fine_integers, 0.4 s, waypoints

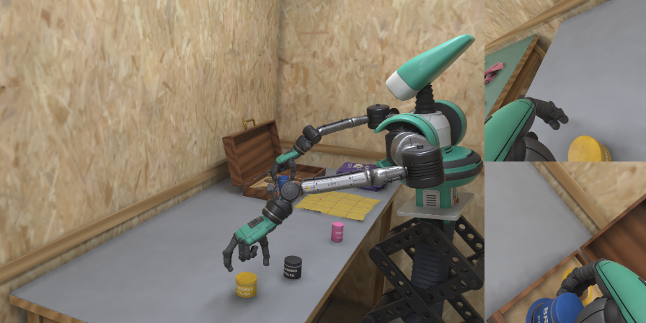R 576 9 76, 0 0 -100, 89 47 0, 36, tips 15 20 124, 24 71 125, 6 72 126, -10 43 56, -22 42 51. L 271 725 90, 0 -1 -100, -65 -76 1, 83, tips 15 2 125, 23 -96 125, 6 -96 125, -10 -40 66, -21 -40 60. Base. Camera -377 1721 690, 54 -80 -26, -82 -57 2
57588,915,7620,16242,26885,-65,3650,1482,1996,12433,2374,7126,12511,635,7165,12568,-972,4302,5575,-2189,4189,5062,27074,72493,9032,29433,-10801,-35,8294,1497,217,12456,2349,-9578,12545,604,-9577,12505,-958,-4025,6588,-2092,-3953,5955,0,0,0

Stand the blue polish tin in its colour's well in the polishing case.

57530,862,6879,16247,26879,-57,2197,1683,3396,12133,2289,6513,12398,623,6350,12348,-982,4325,5565,-2125,4110,5116,27064,72501,9028,29432,-10801,-33,8268,1505,207,12459,2354,-9572,12548,622,-9593,12579,-962,-3948,6520,-2069,-3948,5961,1,0,3
